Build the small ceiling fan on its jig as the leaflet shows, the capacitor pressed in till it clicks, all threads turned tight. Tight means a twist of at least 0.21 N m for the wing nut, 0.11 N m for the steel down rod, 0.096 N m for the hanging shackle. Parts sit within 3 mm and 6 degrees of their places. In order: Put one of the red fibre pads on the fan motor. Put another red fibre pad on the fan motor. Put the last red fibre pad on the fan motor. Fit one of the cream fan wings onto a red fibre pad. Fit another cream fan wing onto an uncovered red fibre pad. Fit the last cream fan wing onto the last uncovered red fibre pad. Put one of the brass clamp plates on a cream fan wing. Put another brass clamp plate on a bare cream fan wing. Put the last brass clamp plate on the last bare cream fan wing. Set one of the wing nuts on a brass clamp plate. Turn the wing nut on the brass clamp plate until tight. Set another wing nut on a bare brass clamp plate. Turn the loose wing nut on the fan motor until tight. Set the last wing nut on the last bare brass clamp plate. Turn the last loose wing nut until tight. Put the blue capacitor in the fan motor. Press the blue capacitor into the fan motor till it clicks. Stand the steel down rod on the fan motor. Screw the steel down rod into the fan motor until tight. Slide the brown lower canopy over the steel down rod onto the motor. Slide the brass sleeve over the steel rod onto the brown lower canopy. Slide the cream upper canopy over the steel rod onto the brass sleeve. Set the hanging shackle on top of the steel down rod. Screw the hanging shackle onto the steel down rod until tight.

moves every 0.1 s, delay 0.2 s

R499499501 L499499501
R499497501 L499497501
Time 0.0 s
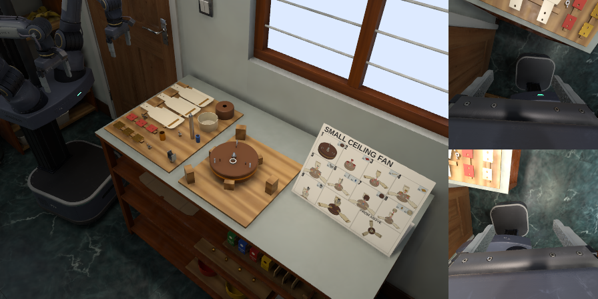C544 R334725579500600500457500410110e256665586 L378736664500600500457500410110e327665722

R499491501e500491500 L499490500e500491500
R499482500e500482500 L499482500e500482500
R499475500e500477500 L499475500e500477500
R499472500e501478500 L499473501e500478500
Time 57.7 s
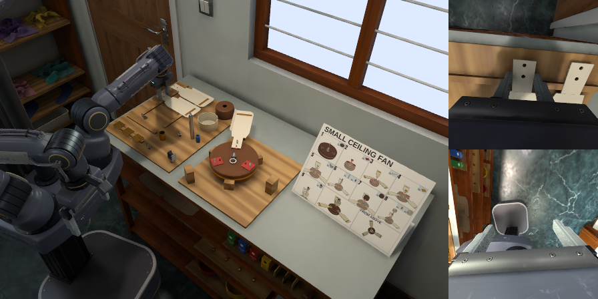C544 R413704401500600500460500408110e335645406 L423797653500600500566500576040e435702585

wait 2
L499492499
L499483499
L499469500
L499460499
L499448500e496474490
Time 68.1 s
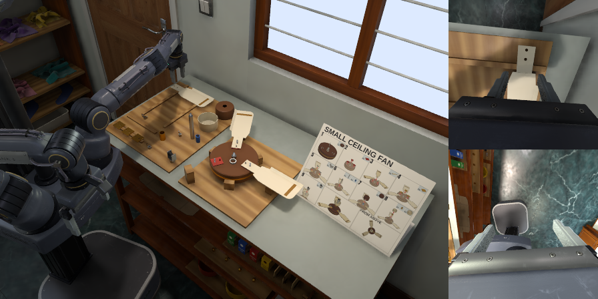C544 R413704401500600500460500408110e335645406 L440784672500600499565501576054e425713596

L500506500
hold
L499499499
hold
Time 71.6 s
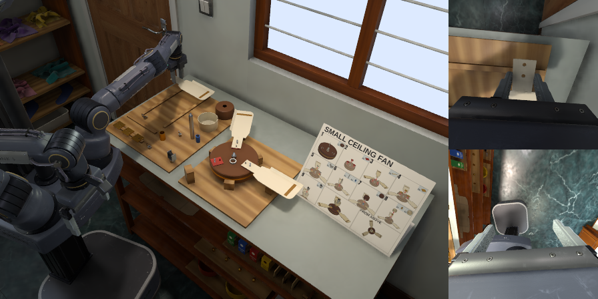C544 R413704401500600500460500408110e335645406 L444777667500600501566500575040e431706590

L539490451e529480458
L537494450e525483458
L536496448499503499500
L534497447499508499500
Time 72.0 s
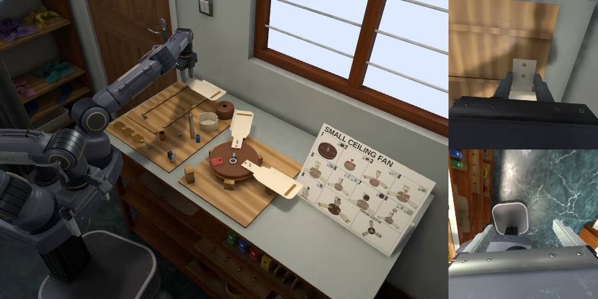C544 R413704401500600500460500408110e335645406 L459772650499600501566500575040e443696572

L532496446499516499500
L530496444499522500500
L527496442499528500500
L524496442499531500500e502481460
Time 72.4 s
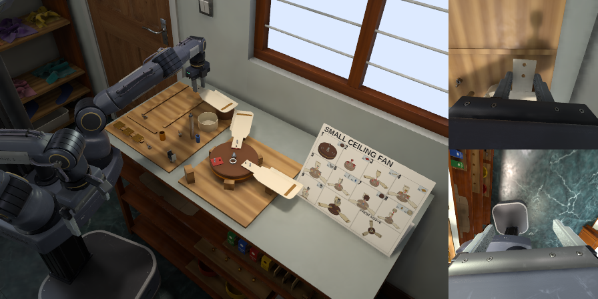C544 R413704401500600500460500408110e335645406 L475771624500600500580500560040e448688555

L521496443499532499500e499482462
L518496444499533499500
L515496444499534500500
L512496446499533500500
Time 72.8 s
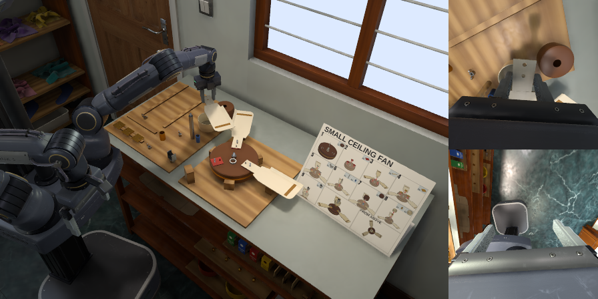C544 R413704401500600500460500408110e335645406 L483770603500600500597500524040e448679539

L509497446499533500500
L507497446499533500500
L505496445499533500500
L503496444498533501500e488487476
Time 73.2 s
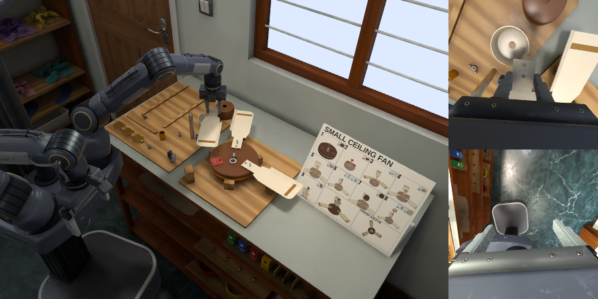C544 R413704401500600500460500408110e335645406 L489769578500600500595500469040e443671527

L501497443499533501500
L500497441499533500500
L497497439499531500500
L495497439499529501500
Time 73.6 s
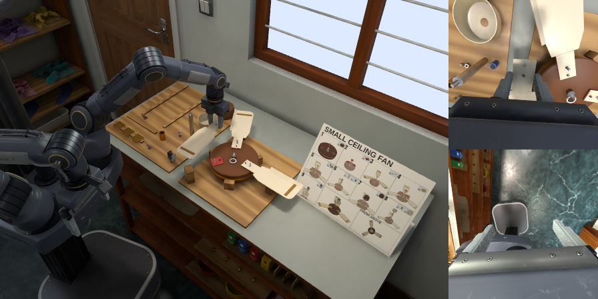C544 R413704401500600500460500408110e335645406 L490768557499600500573500432040e436665517

L494500443499524501500
L495503450499519501500
L495508461499512501500e496503481
L496512472499507501500e501506483
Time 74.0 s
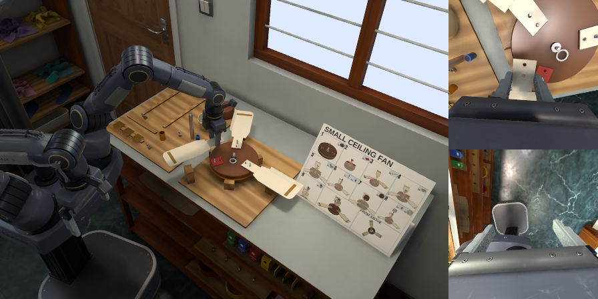C544 R413704401500600500460500408110e335645406 L488768532499600499542500409040e431662510

L498513485499503500500e504507491
L499511495e506506497
L499506500500500500500e504504500
hold
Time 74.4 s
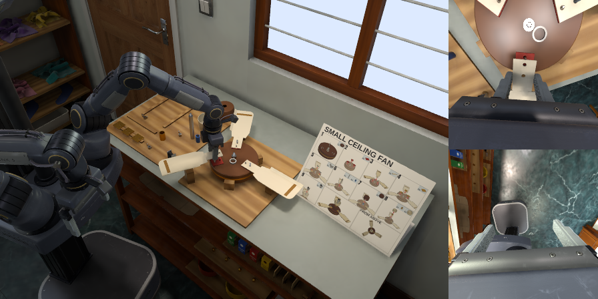C544 R413704401500600500460500408110e334645406 L488774522498600499533499406040e431664505

hold
L499499501
L499499501500500501500
hold
L499500500
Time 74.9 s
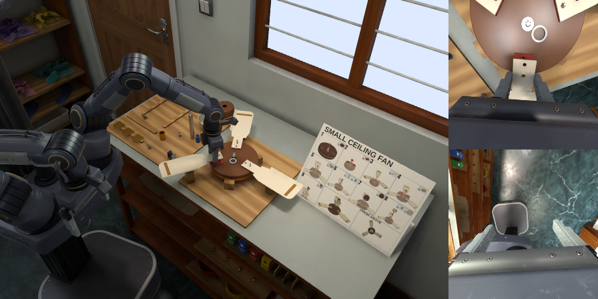C544 R413704401500600500460500408110e334645406 L487774522498600499533500405040e432664505

L500502501500500502500
L501504501500500503500
L501505501
L499505500
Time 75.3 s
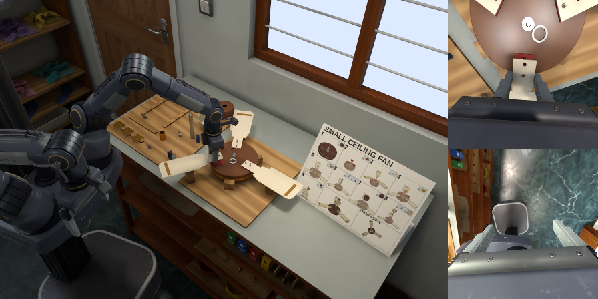C544 R413704401500600500460500408110e334645406 L488775522496600500533501405040e433666505

L498505500
L499505501
L499505501
L499505500
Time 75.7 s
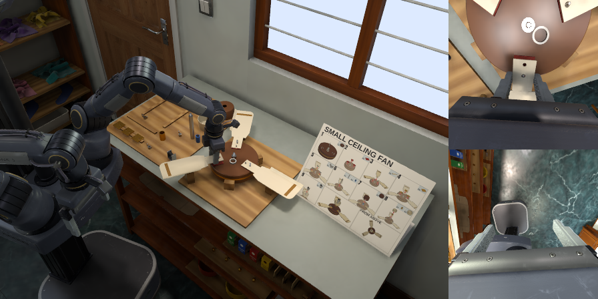C544 R413704401500600500460500408110e334645406 L488778522496600500533501405040e435667505

L499505500
L499504500
L499504500500500500514
hold
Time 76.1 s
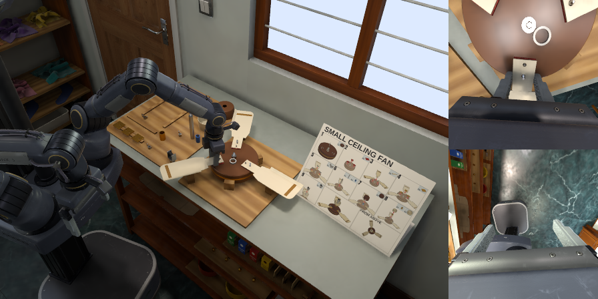C544 R413704401500600500460500408110e334645406 L488780522495600500533501405040e436669505

hold
hold
hold
hold
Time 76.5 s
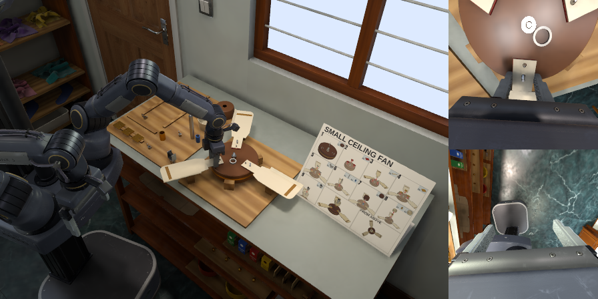C544 R413704401500600500460500408110e334645406 L488781522496600500533501405048e436669504

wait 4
L499500501
L499500502
hold
hold
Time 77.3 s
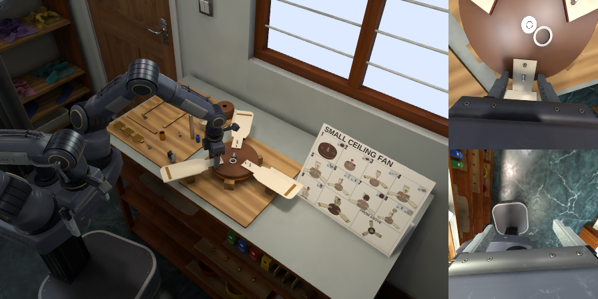C544 R413704401500600500460500408110e334645406 L488781523495600500533501405054e436669505

hold
L499492500
L498485501
L489479507
L478479513500497500500
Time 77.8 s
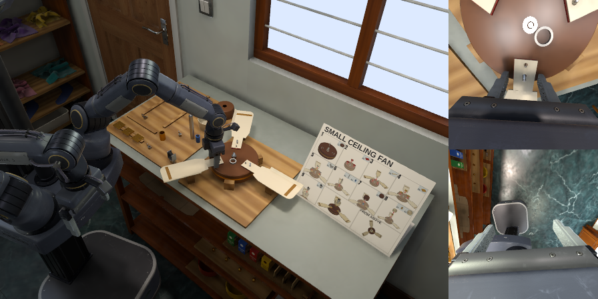C544 R413704401500600500460500408110e334645406 L488780523495600500533501405054e435667505

L464485522500488500500
L454494528500479499500e479480510
L450502530500472499500
L454506528500469500500
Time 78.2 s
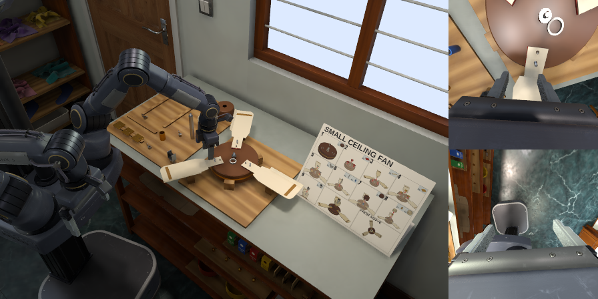C544 R413704401500600500460500408110e334645406 L474773531496600499547501412054e426658509

L456507527500467500500
L460506525500467500500
L462505523501468500500
L463506523501468500500e497497506
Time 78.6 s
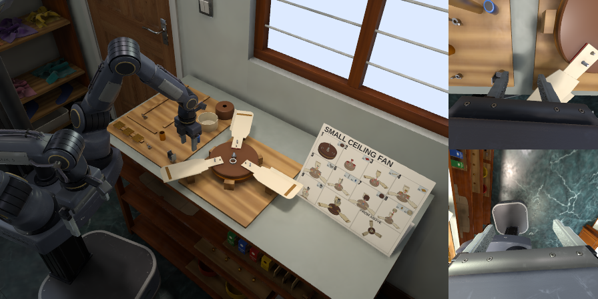C544 R413704401500600500460500408110e335645406 L458775541498600497578500437054e422654514

L464506522501468500500e499498507
L465506522501468500500e500498511
L464505522501467500500e500498514
L464505523501468500500e501499517
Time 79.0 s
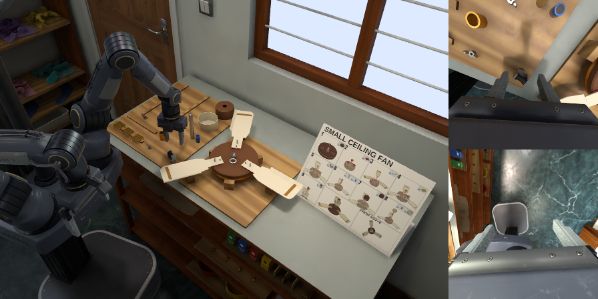C544 R413704401500600500460500408110e335645406 L443778550499600498598500480054e421653519

L463506523501468500500e502500521
L461506524501467500500e502500525
L459506525501467500500e501501531
L458507526501469500500e499502536
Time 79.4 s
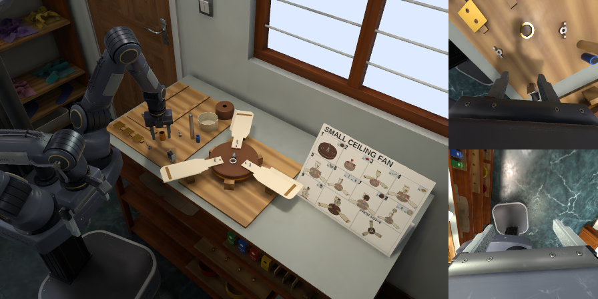C544 R413704401500600500460500408110e335645406 L426781561501600499594500533054e421652528

L459507526500473501500e498504538
L462507523500477501500e497505537
L467507520501482501500e497505533
L473507516501487500500e498506528
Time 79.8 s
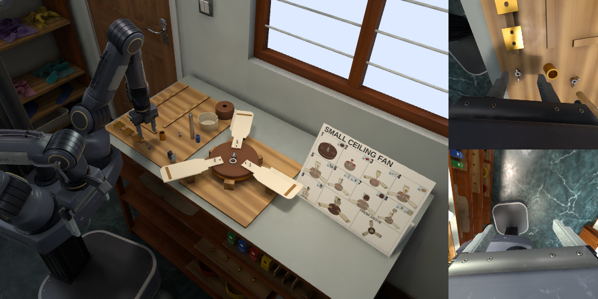C544 R413704401500600500460500408110e335645406 L412783571501600499577500564054e420653543

L482506511500493500500e500507521
L490506506
hold
L498501500
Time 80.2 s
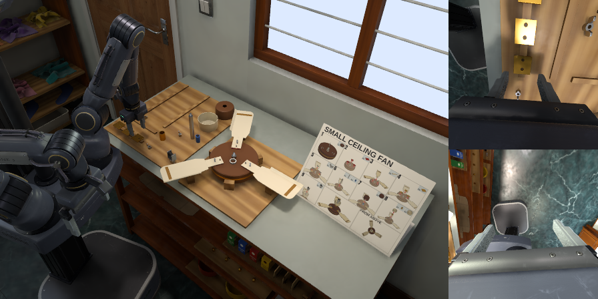C544 R413704401500600500460500408110e335645406 L402786576500600499565500576054e419656553

hold
hold
L498505500
L498512500
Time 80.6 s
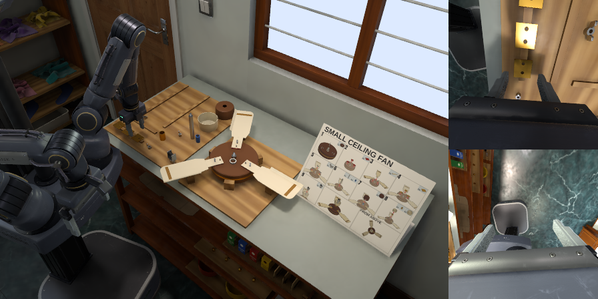C544 R413704401500600500460500408110e335645406 L402787577500600500565500576054e419656553

L497518501
L498520501501500500500
L498517500
L499511500500500500460
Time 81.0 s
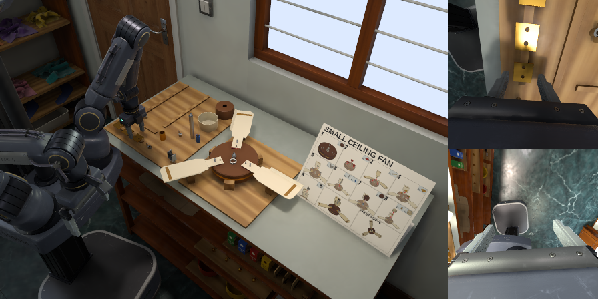C544 R413704401500600500460500408110e335645406 L401794577500600500565500576054e423662561

L499505500500500500460
L499502500500500500460
L499500499500500500460
L499500500500500500490
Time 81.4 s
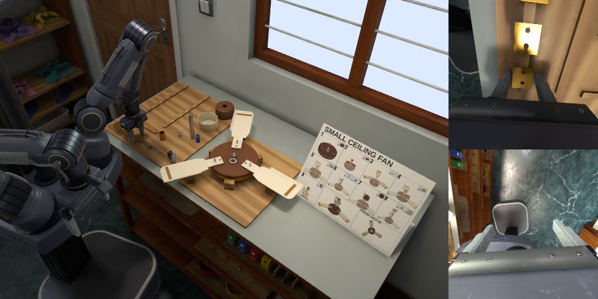C544 R413704401500600500460500408110e335645406 L401797577500600500565500576040e426665563

L499500500500500499490
L499500500500500499490
L499500500500500500500
hold
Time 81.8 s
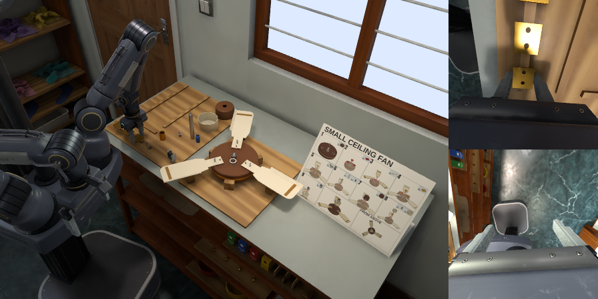C544 R413704401500600500460500408110e335645406 L401797577500600500565500576039e426666563

hold
hold
L500493500
L501485499
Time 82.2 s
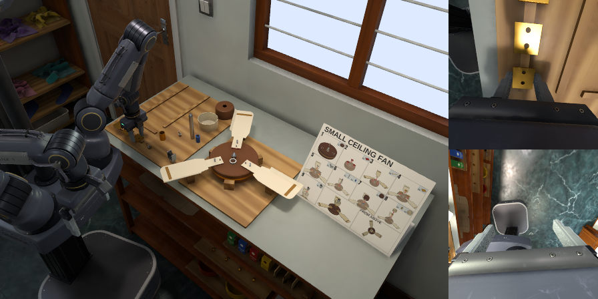C544 R413704401500600500460500408110e335645406 L401797577500600500566500576039e426666563

L507476496500501500500
L515472492500504500500
L526476486500514500500e482475463
L534483482500525500500e492484465
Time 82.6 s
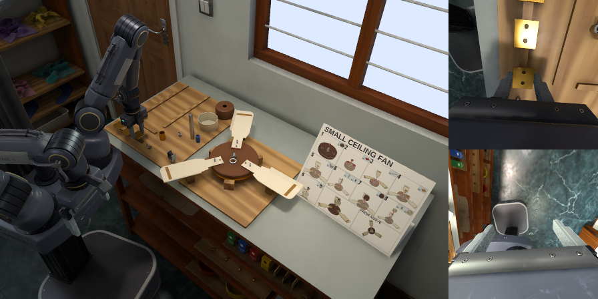C544 R413704401500600500460500408110e335645406 L406787574500600500569500572039e418656554

L536490482500531500500e501492469
L534494483500533500500e505497474
L531495485500533499500e503499480
L529495486500534499500e502499484
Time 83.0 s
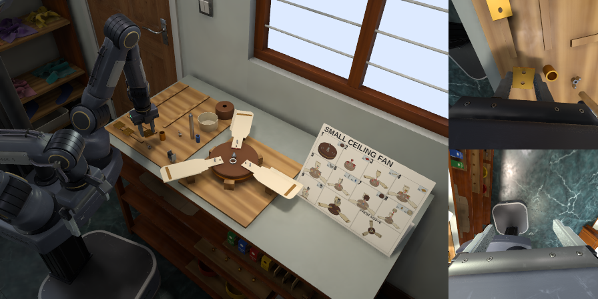C544 R413704401500600500460500408110e335645406 L421783567500600501593500536039e417651541

L527496488500534500500e502499488
L527496489500534500500e502500490
L525496490499532500500e501500493
L524496491499532499500e501501495
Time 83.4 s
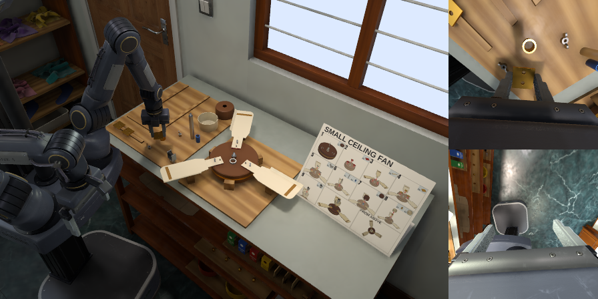C544 R413704401500600500460500408110e335645406 L433782562500600501599500487039e418651535

L523496492500533499500e501501496
L524496492500533500500e502501498
L524497492500533500500e503501499
L523497493500532499500
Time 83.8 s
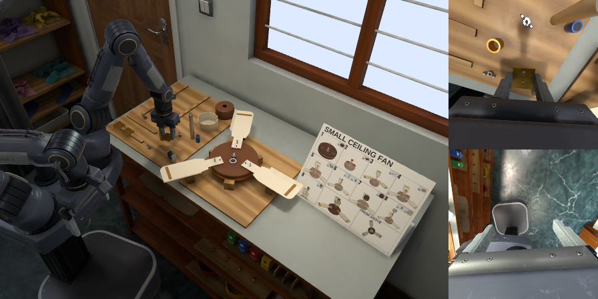C544 R413704401500600500460500408110e335645406 L443780558500600500582500443039e419651533

L522496493500532499500
L522496493500533500500
L522497493500533500500
L523497494500533500500
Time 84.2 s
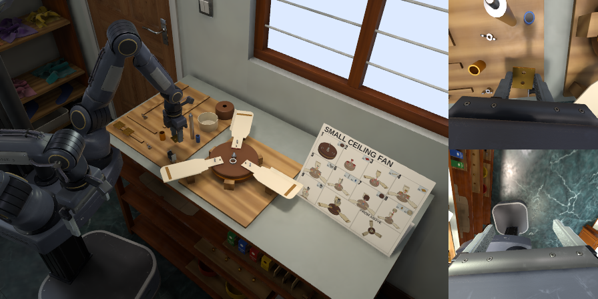C544 R413704401500600500460500408110e335645406 L453779555501600500546500411039e420652534

L523496494500533500500
L523496495500533499500
L523496495500533499500
L524496495500533500500
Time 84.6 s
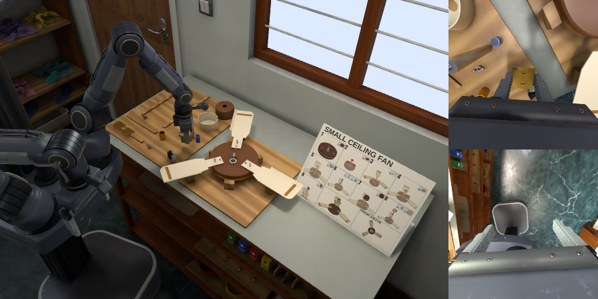C544 R413704401500600500460500408110e335645406 L461778553501600500506500400039e422654536

L524496495500533500500
L524496495500533500500
L524496496500532499500
L526496496500533499500
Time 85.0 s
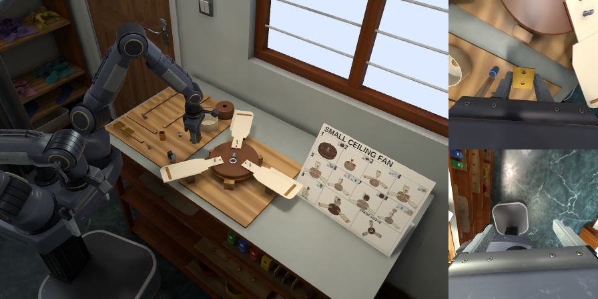C544 R413704401500600500460500408110e335645406 L473777551501600500453500412039e426656538

L526496496500534500500
L526496496500533500500e513510501
L528496497500533499500
L529496497500533499500
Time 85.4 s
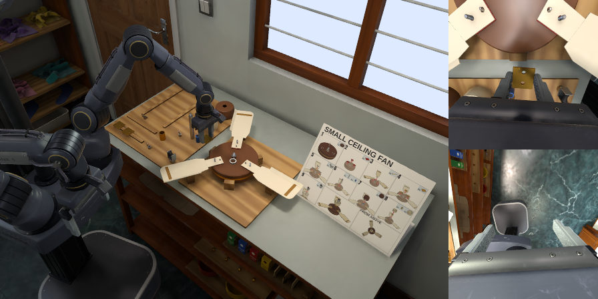C544 R413704401500600500460500408110e335645406 L485775549501600499417500444039e430660540

L531495498500533500500
L532495498500531500500
L532496498500529499500
L531496498500526499500
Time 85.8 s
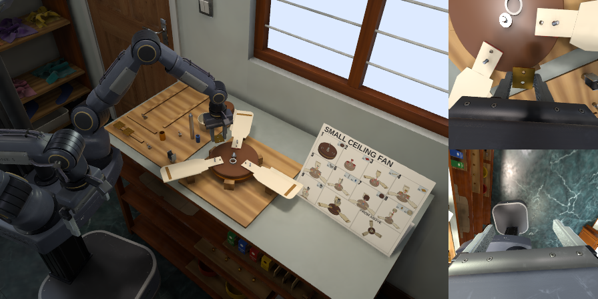C544 R413704401500600500460500408110e334645406 L496774548500600499402500482039e436666542

L528497498500522499500
L525498498500518500500
L517501499501511500500
L511502499
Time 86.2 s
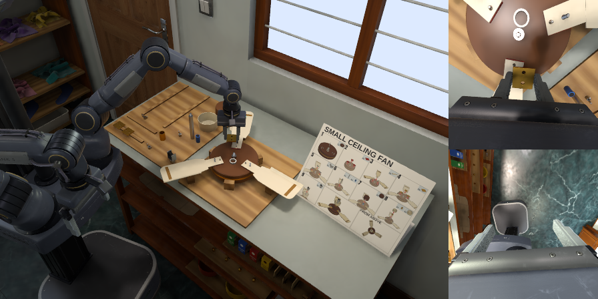C544 R413704401500600500460500408110e334645406 L510773547500600499401500517039e442673543

L505502499500501499500
hold
hold
hold
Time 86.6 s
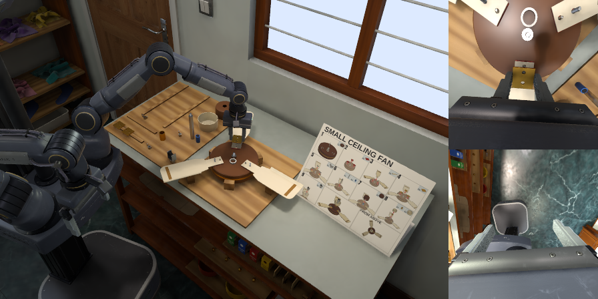C544 R413704401500600500460500408110e334645406 L512774547501600499402501519039e444675543

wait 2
L498501500
L498503499499499500500
L498504498
L498504499
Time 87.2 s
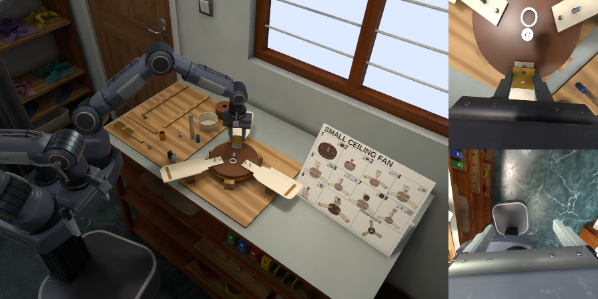C544 R413704401500600500460500408110e334645406 L512775547500600499402501518039e444676543

L498505500500500499500
L499505500
L499505500
L499505500
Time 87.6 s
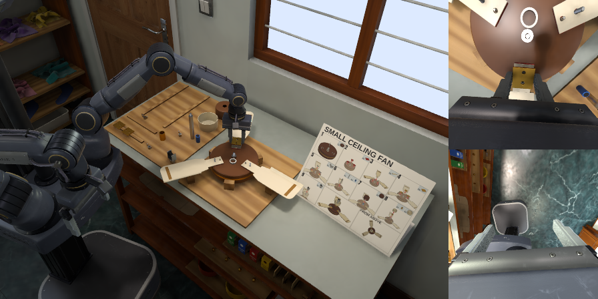C544 R413704401500600500460500408110e334645406 L511778547501600498402501518039e445676543

L499505500
L499505499500500500515
hold
L499500500
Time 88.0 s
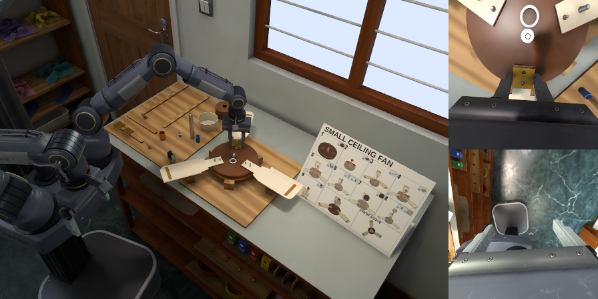C544 R413704401500600500460500408110e334645406 L512780547501600498402501518039e446678543

hold
hold
hold
L499492500
L498484502
